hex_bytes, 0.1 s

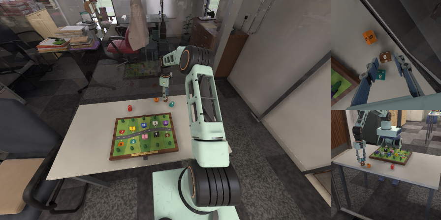R 1 628 673, -1 100 -1, 31 1 95, 46. Base. Camera 1412, 0 77 64, 100 0 0

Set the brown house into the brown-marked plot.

80080184E800800800AA9800800800
